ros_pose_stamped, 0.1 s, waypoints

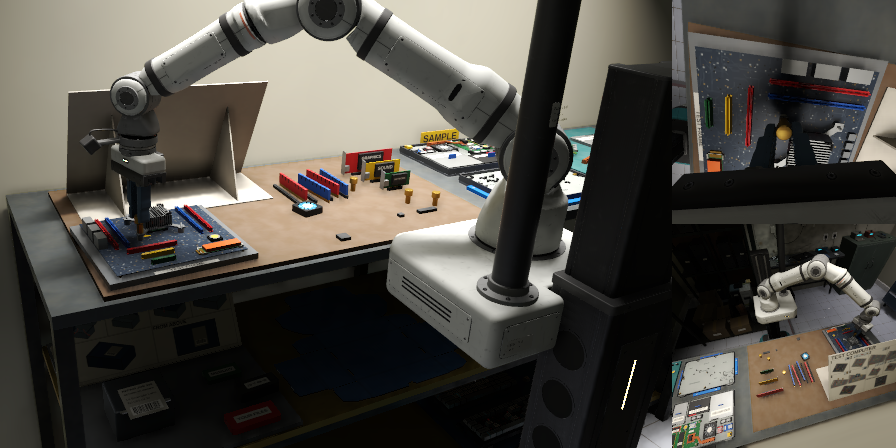R 478 541 935, 0 3 -100, 96 27 1, 19. Base. Camera -696 832 1430, 78 -48 -39, -50 -86 6
pose: {position: {x: 0.4783, y: 0.5409, z: 0.9350}, orientation: {x: -0.602, y: -0.798, z: -0.013, w: 0.008}}
gripper: {position: 0.0185}
base: {forward: 0.0000, left: 0.0000, turn_left: 0.000}

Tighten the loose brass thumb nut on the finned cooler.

pose: {position: {x: 0.4785, y: 0.5406, z: 0.9355}, orientation: {x: -0.767, y: -0.642, z: -0.010, w: 0.014}}
gripper: {position: 0.0135}
base: {forward: 0.0002, left: 0.0000, turn_left: -0.001}
